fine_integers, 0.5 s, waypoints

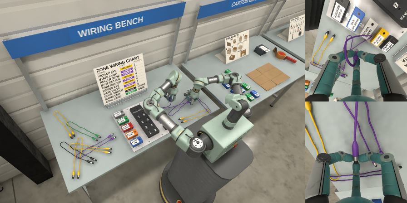R 447 -217 52, 0 6 -100, 69 -72 -4, 13, tips 0 -16 132, 13 7 132, -11 6 131. L 491 13 192, 0 0 -100, 51 86 0, 9, tips 0 12 146, 11 -6 147, -12 -5 146. Base. Camera -163 764 1332, 48 -42 -77, -58 -81 9
44654,-21727,5202,-28676,-11441,-359,1270,0,-1615,13165,1284,710,13150,-1054,622,13065,49090,1258,19204,-8241,-30289,-31,867,0,1197,14590,1101,-561,14657,-1152,-533,14620,0,0,0

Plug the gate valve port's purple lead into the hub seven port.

50615,-12063,13740,-23261,-12455,-3519,0,0,-765,12615,536,-242,12451,-620,345,12776,51759,10505,12334,-8211,-30284,-32,0,0,93,14046,-606,337,13647,423,251,13710,3,-18,-3
